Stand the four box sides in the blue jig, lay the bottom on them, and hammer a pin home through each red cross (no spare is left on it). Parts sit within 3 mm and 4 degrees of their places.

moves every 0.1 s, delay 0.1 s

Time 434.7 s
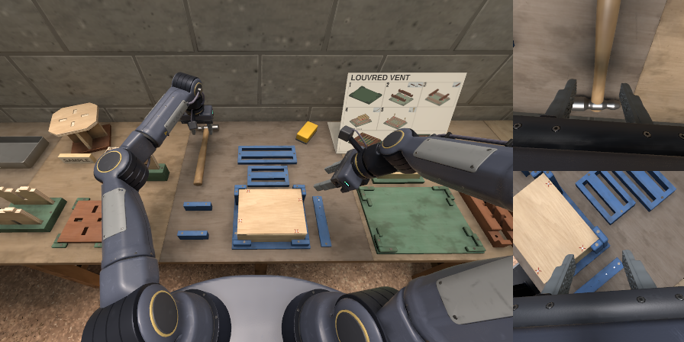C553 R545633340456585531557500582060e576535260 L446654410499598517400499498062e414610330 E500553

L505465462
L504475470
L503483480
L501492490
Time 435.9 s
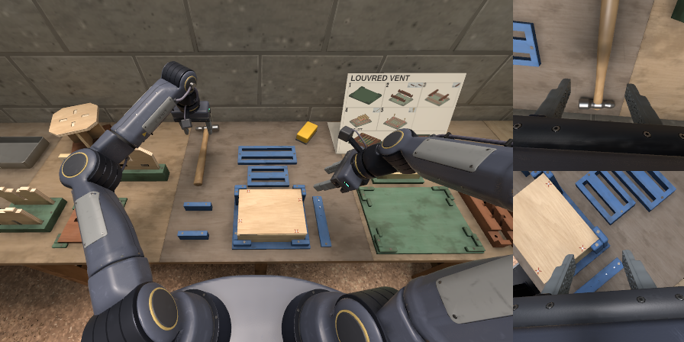C553 R545633340456585531558500582060e576535260 L448642397499599517400499498070e405605325 E500553

hold
hold
hold
hold
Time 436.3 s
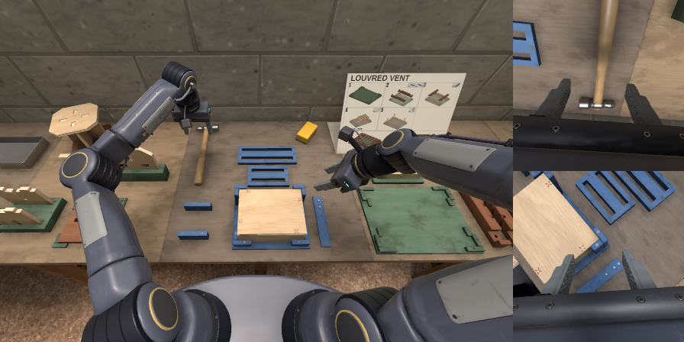C553 R545633340456585531558500582060e576535260 L448642397499599517400499498070e405605325 E500553

done
